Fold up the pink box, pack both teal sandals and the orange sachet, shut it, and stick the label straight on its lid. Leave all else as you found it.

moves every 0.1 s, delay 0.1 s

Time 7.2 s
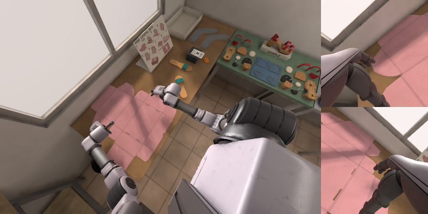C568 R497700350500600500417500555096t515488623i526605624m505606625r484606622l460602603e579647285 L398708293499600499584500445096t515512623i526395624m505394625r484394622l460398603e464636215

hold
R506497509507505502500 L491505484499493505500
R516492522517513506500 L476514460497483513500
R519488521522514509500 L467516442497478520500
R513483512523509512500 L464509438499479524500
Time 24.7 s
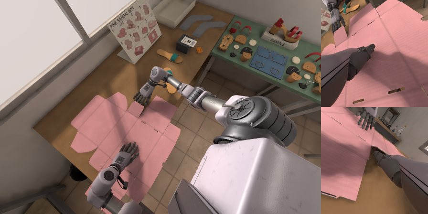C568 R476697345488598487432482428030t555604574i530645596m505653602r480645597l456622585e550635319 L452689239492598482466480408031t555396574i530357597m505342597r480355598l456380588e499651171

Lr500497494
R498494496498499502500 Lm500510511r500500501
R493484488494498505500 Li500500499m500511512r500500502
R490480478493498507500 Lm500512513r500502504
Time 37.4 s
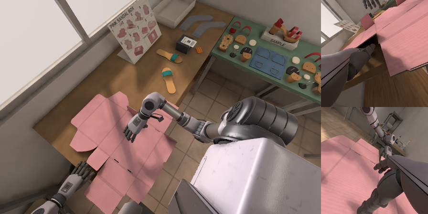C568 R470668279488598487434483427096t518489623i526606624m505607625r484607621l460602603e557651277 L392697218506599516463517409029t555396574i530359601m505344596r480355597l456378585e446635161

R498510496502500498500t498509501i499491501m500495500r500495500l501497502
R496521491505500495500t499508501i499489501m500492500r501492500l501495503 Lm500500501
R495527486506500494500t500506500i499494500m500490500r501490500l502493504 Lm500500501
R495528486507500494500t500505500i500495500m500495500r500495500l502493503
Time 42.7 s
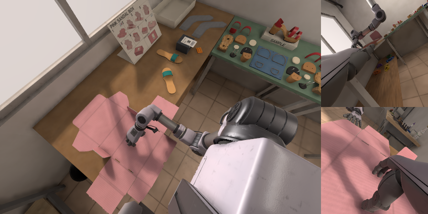C568 R466687273500600500433499426073t517503624i524590626m505591625r485592622l463592608e552651262 L461715165518582554474557422026t555396574i530360601m505350606r480355597l456378585e493631120

hold
hold
L508503515
L515504531
L518500537
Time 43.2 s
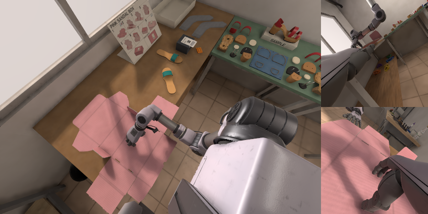C568 R466687273499600499433499426073t517502624i524589626m505591625r485592622l463592608e552651262 L463716169518582554474557422026t555396574i530360601m505350606r480355597l456378585e497632122

L514493531499501500500
L507481519497502501500
L501470508496502502500
L499464504496503502500
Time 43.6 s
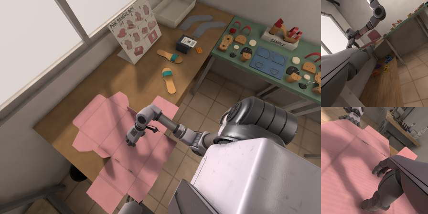C568 R466687273500600500433499426073t517503624i524590626m505592625r485592622l463592608e552651262 L467710180518584551472554420026t555396574i530360601m505350606r480355598l456378585e501628117

L499464506496503502500r500499499
L503467513494503502500
L507470519493503503500m500495494r500501500
L511476526492504504500m500495493r500500499
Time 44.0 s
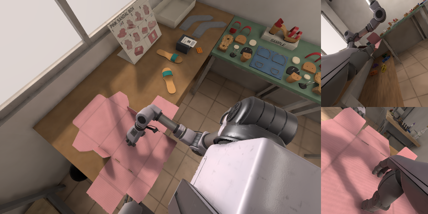C568 R466687273499600499433499426073t517503624i524589626m505591625r485592622l463592608e552651262 L467696184517589542467545417025t555396574i530360601m505351608r480354597l456378585e499618108

L515483529489504505500m500494492r500501500
L518493531487503506500m500494492
L519502530485502506500m500495492r500500501
L515513523487501505500m500495492
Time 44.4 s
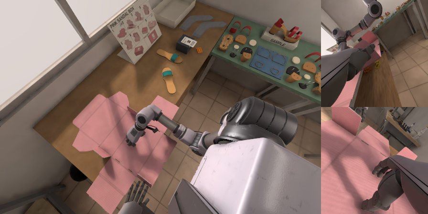C568 R466687273499600499433499426073t517502624i524589626m505591625r485592622l463592608e552651262 L473691196511596524459527413027t555396574i530360601m505349605r480356597l456378585e502621110

L509519513491500504500m500496493
L504514504495500502500m500497493
L501504499499500500500m500501498
L495489490506500497500m500499495
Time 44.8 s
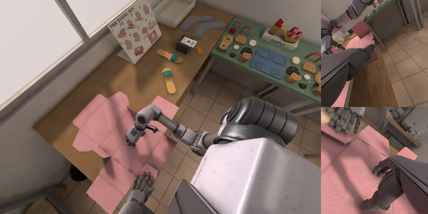C568 R466687273500600500433499426073t517503624i524590626m505592625r485592622l463592608e552651262 L476696201506599513458514410029t555396574i530359600m505345599r480355598l456378585e507626116

L489479480513500494500i500497496m500500498
L483486470516499492500m500499500
L481501465516497493500m500501504
L481517463514496494500m500502504
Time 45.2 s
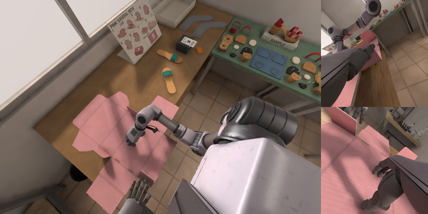C568 R466687273499600499433499426073t517503624i524589626m505591625r485592622l463592608e552651262 L471690192515594531461534414029t555396574i530359600m505344597r480355598l456378585e499617107

L483529463511496496500m500503504
L489537467509495496500m500501502
L498543470508495494500
L508549475508495492500
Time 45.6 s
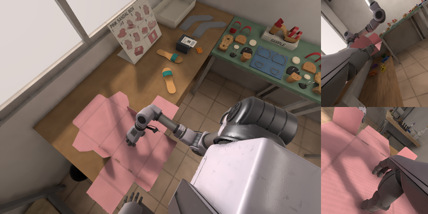C568 R466687273499600500433499426073t517503624i524590626m505591625r485592622l463592608e552651262 L465703178519586547470551419028t555396574i530359600m505346601r480355598l456378585e499625114

L515548481507496492500
L513530490504497495500
L506511497
hold
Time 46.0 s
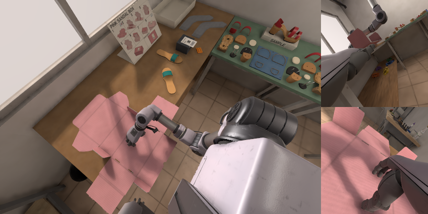C568 R466687273500600500433499426073t517503624i524590626m505592625r485592622l463592608e552651262 L470718172524579557480561423028t555396574i530359600m505346602r480355598l456378585e498634125

hold
L516501517499499496500
L531502535500498492500
L538501544501498491500
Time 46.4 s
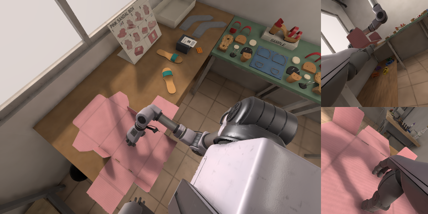C568 R466687273499600499433499426073t517502624i524589626m505590625r485592622l463592608e552651262 L474718177526579556483561422028t555396574i530359600m505346602r480355598l456378585e504636127

L535499544502498492500
L534497543503498492500
L534494543503499492500
L530489540503498493500
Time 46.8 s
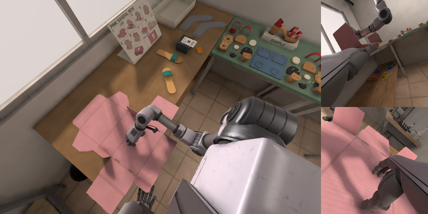C568 R466687273499600500433499426073t517503624i524590626m505591625r485592622l463592608e552651262 L490717196534573559492565424028t555396574i530359600m505346602r480355598l456378585e515638135

L527483535503497494500
L522476526501497495500
L516470520500496495500
L512468519500494493500
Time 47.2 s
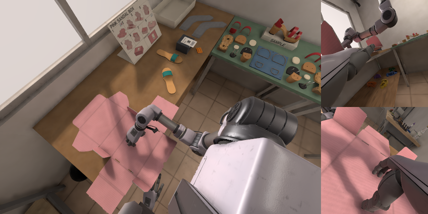C568 R466687273500600500433499426073t517503624i524590626m505591625r485592622l463592608e552651262 L500709211538569561501566425027t555396574i530359600m505349604r480355598l456378585e528635138

L510466522499493492500
L508465523495492489500r500501501
L505466523492492487500m500496495r500497496
L502466522489492485500m500495494r499495494
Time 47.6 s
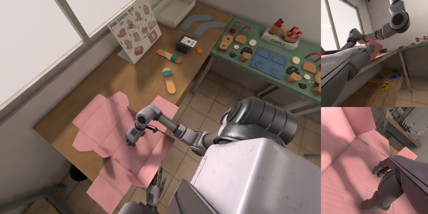C568 R466687273499600500432499426073t517503624i524590626m505591625r485592622l463592608e552651262 L505694220541568561519559422026t555396574i530359600m505350605r480359602l456378585e539629139

L497467519487492485500m500495494
L492470516485493488500r500496495
L489476511485494493500i500500499r500495494
L492486506491496497500m500501502r499494493
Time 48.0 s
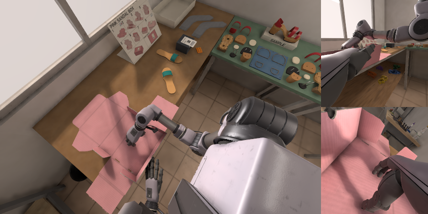C568 R466687273499600500432499426073t516503624i524590626m505591625r485592622l463592608e552651262 L504681227548571551538536415029t555396574i530359600m505344599r480360602l456379587e544625137

L496497501499499500500i500500499m500502503r499493492l500498497
L504513495509503504500i501496495r499493492
L509524490517506508500r499493491l499498497
L508531485519507512500r499494492l500499499
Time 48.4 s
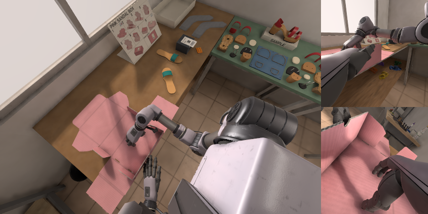C568 R466687273499600500432499426073t517503624i524590626m505591625r485592622l463592608e552651262 L504682226548570553536539416027t555396574i530361602m505346602r480356598l456378585e543626138

L502533481516508516500l500500501
L496531475511507515500r500496495
L492529469507506512500r500496495
L489525464504506509500
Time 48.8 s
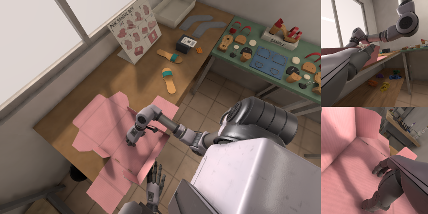C568 R466687273499600500433499426073t517503624i524590626m505592625r485592622l463592608e552651262 L504695218540566563517563424028t555396574i530360601m505346602r479352593l456377585e535631137

L487522461503505507500r500498498
L483519456501502507500r500503505
L479516453500499507500r501505507l500500499
L477513453499497507500r501505506
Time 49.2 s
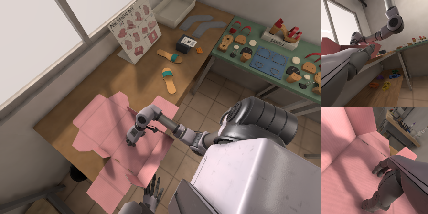C568 R466687273499600500433499426073t517503624i524590626m505591625r485592622l463592608e552651262 L497703201535568564506567426028t555396574i530360601m505346602r479351593l456378585e524631128

L475512451499496507500r500503503l500501500
L474511450499496507500l500500501
L473510451499495507500
L472511450499495507500
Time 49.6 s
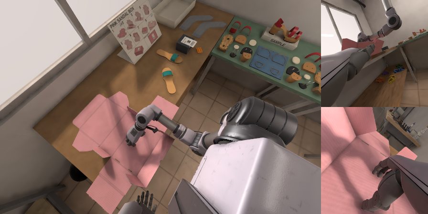C568 R466687273499600500433499426073t517503624i524590626m505591625r485592622l463592608e552651262 L485708180524571566504567426028t555396574i530360601m505346602r480356597l456377585e515629121

L475511454499495507500
L485507472
L495503489
hold
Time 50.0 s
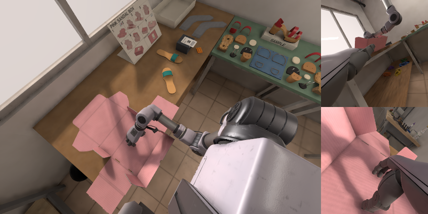C568 R466687273499600500433499426073t517503624i524590626m505591625r485592622l463592608e552651262 L476712165515573567503567426028t555396574i530360601m505346602r480356597l456378586e508629119

hold
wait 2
Lt503502501i500499498
Lt519518511i499507506m500506506r500502502
Lt522547529i498519516m500522516r501510510l501503503
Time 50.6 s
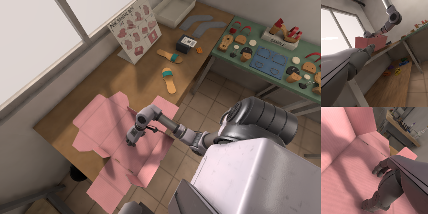C568 R466687273499600500433499426073t517503624i524590626m505591625r485592622l463592608e552651262 L476712165515573567503567426029t558397575i530361602m505347602r480356597l456378586e508629119

Lt500574543i497528518m500530518r502522518l502510510
Lt457588539i498519511m500536514r503527518l503512511
Lt444570520i499514506m500525508r502519511l503513511
Lt459540503m500514503r502516506
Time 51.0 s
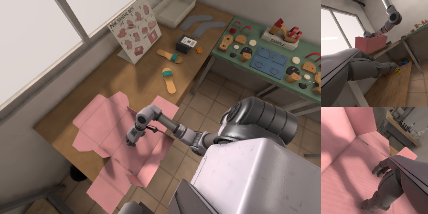C568 R466687273499600500433499426073t517503624i524590626m505591625r485592622l463592608e552651262 L476712165515573566503567426081t548485625i526392624m505385623r483381617l458389597e508629119

Lt483518497m500505501
Lt491506498r501506502l501503502
Lt494502499l501503502
L500500503501498501500t496496501i500499500m500503500r500504501l501504502
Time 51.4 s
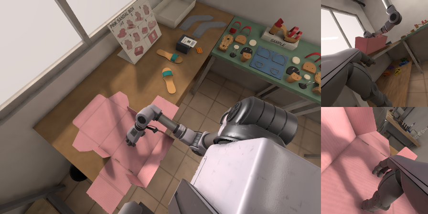C568 R466687273499600500433499426073t517503624i524590626m505591625r485592622l463592608e552651262 L476712165515573567503567426096t519512623i525399626m505393625r484393621l460396602e508629119

L495500515507490504500t498495501m500501500r501506500l501505503
L491500528514482507500t499491502i500501500m500501500
L490501534517479508500t500499500i500499499m500502500r500500499l500499500
L489501535516479508500t500499501i500499500r500499500l500501500
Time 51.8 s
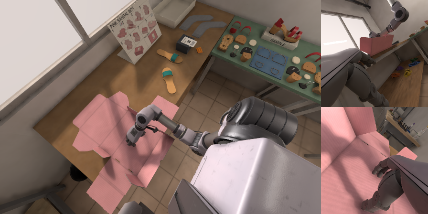C568 R466687273499600500433499426073t517503624i524590626m505591625r485592622l463592608e552651262 L472711173498564577510577437093t515505625i525400626m505395625r484399622l461401605e513635128

L488501536516478509500t500503500i500499500m500503500r500500501
L488501536516478509500i500501500r500501500
L488501535516479508500r500501500
L489500533515481507500
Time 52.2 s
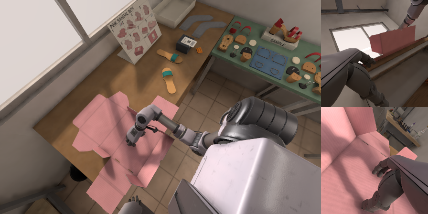C568 R466687273499600500433499426073t517503624i524590626m505591625r485592622l463592608e552651262 L465711189464541584516591462094t515508624i525399626m505398625r484399622l462405607e515644147

L494500520509489504500
hold
L501501498
hold
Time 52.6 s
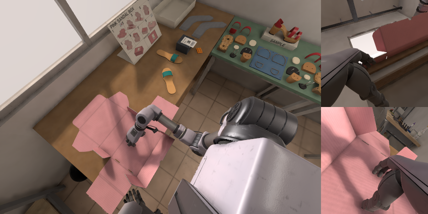C568 R466687273499600500433499426073t517503624i524590626m505591625r485592622l463592608e552651262 L462710196451529582515596475094t515508624i525399625m505398625r484399622l462405607e513647155

L501500500500500500500
L499500502t500498500i500503500m500503500r500502500l501503501
L491499512t500495500i499506500m500506500r501506500l501506502
L483495521t500492500i499508500m500509500r501509500l501506502
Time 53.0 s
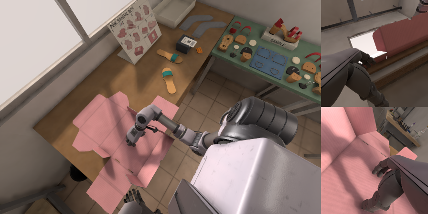C568 R466687273499600500433499426073t517503624i524590626m505591625r485592622l463592608e552651262 L462710197451529582515596475090t515506624i525401625m505400625r484400622l463409608e513647156

L483486521500501500500t500490500i499509500m500510500r501510500
L487478514499504500500t500496500i500505500m500505500r500505500
L490471504496512498500t500496500i500505500m500504500r500504500
L490466498493519497500t500497500i500502500m500501500
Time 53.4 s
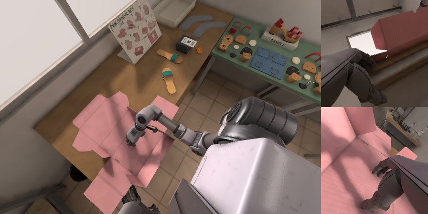C568 R466687273499600500432499426073t517503624i524590626m505592625r485592622l463592608e551651262 L455703205455531584514595473071t515497625i524411625m505411625r485410622l464415610e517644149

L487463496492524497500t501485500i499507500m500504500r500502500
L484462499492526498500t501474498i499513500m500507500
L483461499493526499500t500502500i500499500m500499500l499496499
L484463499494524499500m500495500
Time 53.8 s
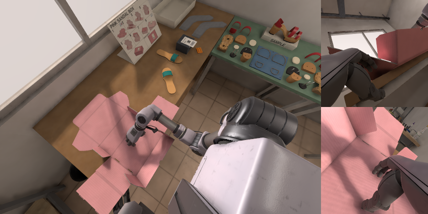C568 R466687273499600500432499426073t517503624i524590626m505591625r485592622l463592608e552651262 L450688204488542590505591458044t516479624i523421626m505418625r486413622l464415610e509638132

L487464501495521500500m500493500
L490467503496518500500i500495500m500498500
L493469505496516500500i500495500
L495473505496513501500
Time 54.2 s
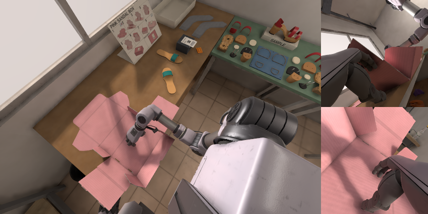C568 R466687273499600500432499426073t517503624i524590626m505591625r485592622l463592608e552651262 L446673205515549586491587451065t515493625i524415626m505412625r486413622l463412609e495634124

L499485502498507500500
L500496500i500496499
L501500500
hold
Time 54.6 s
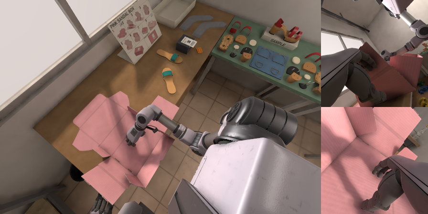C568 R466687273499600500432499426073t517503624i524590626m505591625r485592622l463592608e552651262 L445668206523552582487585450066t515494625i524413625m505412625r486413622l463412609e492633123

L499500496t500499500i500502500m500502500r500502500l500502500
L490498482501500500500t500496500i499506501m500506500r501506500l501505500
L480496468t500492500i499509501m500509500r501509500l502508500
L474496461501500500500t500490500i499510500m500510500r501510500l502509500
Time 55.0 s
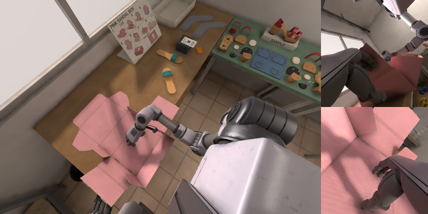C568 R466687273499600500432499426073t517503624i524591626m505592625r485592622l463592608e552651262 L442667201523551583487586451059t515491625i524417626m505417625r486417622l464416610e488630120

L473497461501501500500t500490500i500504500m500505500r500505500l501504500
L471499462499503500500t500497500i500504500m500505500r500505500l501504500
L467498467497505501500t500497500i500503500l501504500
L468489488493505502500t500497499m500501499
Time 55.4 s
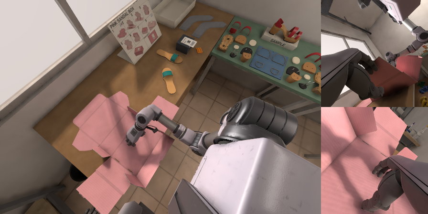C568 R466687273499600500432499426073t517503624i524590626m505591625r485592622l463592608e552651262 L429666185525551582485586451042t515482625i523425626m505426625r487425622l466424610e476627118

L470478511490505504500t501487498i499507499m500503499
L476470532488505504500t501481496i499510498m500505499
L481465544487504505500t499502501i500499500m500500501
L485467550486504505500
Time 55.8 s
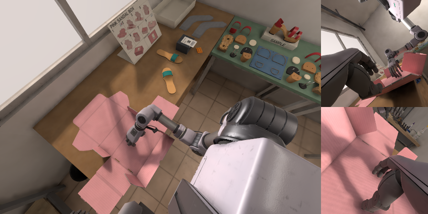C568 R466687273499600500432499426073t517503624i524590626m505591625r485592622l463592608e552651262 L417656192528564571477576440021t516468622i522434624m505430624r487427622l466426610e465623120

L488473553485505503500t499511502
L494485557484506501500i500498500
L499497560483507499500
L502505560483507498500
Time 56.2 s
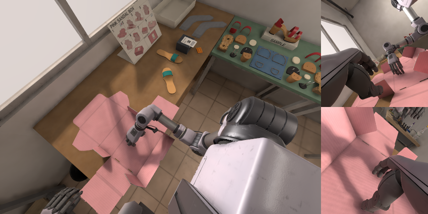C568 R466687273499600500432499426073t517502624i524590626m505591625r485592622l463592608e552651262 L413647214531580551468560426037t515479625i523427625m505427625r487427622l466426610e454631139

L503507560482508497500
L504508559482508497500
L503509558483507498500
L503517548485506499500
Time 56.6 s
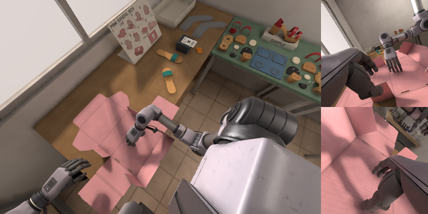C568 R466687273499600500432499426073t517503624i524590626m505591625r485592622l463592608e552651262 L414651240539589525461540417037t515479625i523427625m505427625r487427622l466426610e446636172

L503522537488505499500
L503515519494503499500
hold
hold
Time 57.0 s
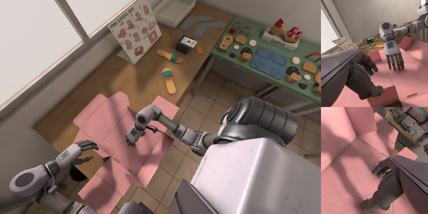C568 R466687273499600500432499426073t517503624i524591626m505591625r485592622l463592608e552651262 L415657253542590509456529415037t515479625i523427625m505427625r487427622l466426610e445635185

L501501498
hold
hold
L500501499
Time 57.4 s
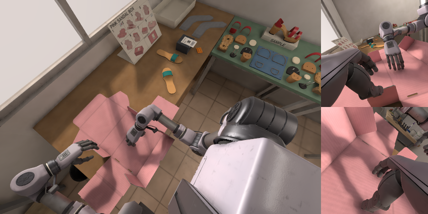C568 R466687273499600500432499426073t517503624i524590626m505591625r485592622l463592608e552651262 L415657252542590510456530415037t515479625i523427625m505427625r487427622l466426610e445635185

L500502498
hold
hold
L501502499t500498500m500501500
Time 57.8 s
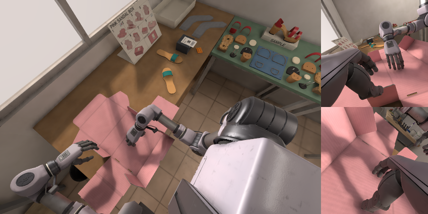C568 R466687273499600500432499426073t517503624i524590626m505591625r485592622l463592608e552651262 L415658252542590510456530415037t515479625i523427625m505427625r487427622l466426610e445635185

L500515499502500499500t500495500i500503500m500504500r500504500l501503500
L499529498504500498500t500494500i500504500m500505500r500505500l501504500
L499535497504501497500t500494500i500504500m500505500r500505500l501504500
L498533497504501497500t500495500i500504500m500505500r500505500l501504500
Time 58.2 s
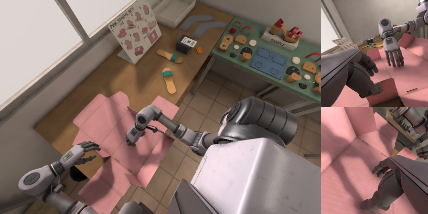C568 R466687273499600500432499426073t517503624i524590626m505591625r485592622l463592608e552651262 L414667252544589514457535417027t515473625i522431625m505432626r487431622l467430610e445635185

L499521498503500498500t500495500i500504500m500505500r500505500l501505500
L500508499t500495500i500504500m500506500r500505500l501505500
Lt500495500i500504500m500506500r500505500l501506500
Lt500495500i500504500m500506500r500505500l501506500
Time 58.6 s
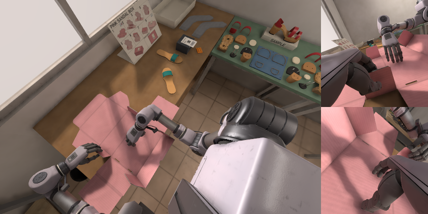C568 R466687273499600500432499426073t517503624i524590626m505591625r485592622l463592608e552651262 L414673252546587516457538418016t515468625i522435625m505438626r488437622l468435610e445635185

Lt500495500i500505500m500506500r500505500l501506500
Lt500495500i500505500m500506500r500505500l501506500
Lt500494500i500505500m500506500r500505500l501506500
Lt500498500i500505500r500505500l501502500
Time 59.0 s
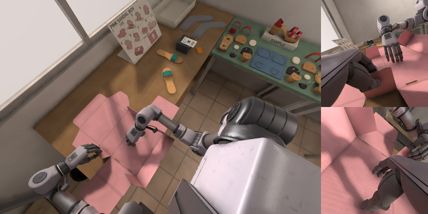C568 R466687273499600500432499426073t517503624i524590626m505591625r485592622l463592608e552651262 L414673252546587516457538418003t515463625i521442625m505446626r488444622l470443610e445635185

Lt500499499i500505500m500501499r500505500l500501499
Li500505500r500502500
Lt501489497i500503499m500503499r500502499l500502499
L503500498500500501500t503475491i499508496m500507497r500504498l500501500
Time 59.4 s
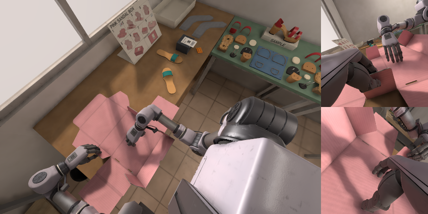C568 R466687273499600500432499426073t517503624i524590626m505591625r485592622l463592608e552651262 L414673251546587516457537418001t515463625i521447625m505447626r489447622l470444609e445635185

L513495494503500509500t505464484i499514493m500511495r500506498l500502500
L525490488505499517500t506462481i499516492m500512494r501507497l500503499
L534491484503498517500l500504499
L538495483500497513500t507464481m500513493
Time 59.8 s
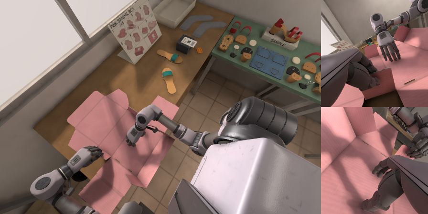C568 R466687272500600499433499426074t516502624i524590626m505591625r485592622l463592608e552651262 L421670248527594520451531419000t513460625i521448625m505448626r489447622l470444609e456642175

L538499483498495510500m500512493l500502499
L539504482499494509500i499517491r500505498l500502500
L537512482503495509500
L534520482506497511500t508465481i498519490m500513493l499501500
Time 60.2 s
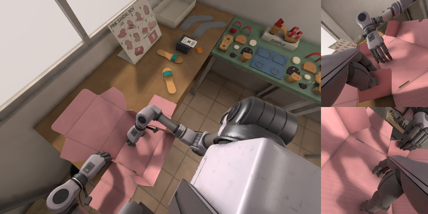C568 R466688273499600499433499426076t518500624i525591626m505591625r485592622l463592608e552651262 L434670242508597523452524415000t512458624i521445625m505447626r489447622l470445609e472647159

L528525483508499512500t507466481i499518491m500512494l500502499
L521527486508500512500
L511522491504500508500
Lt507470484l500501500
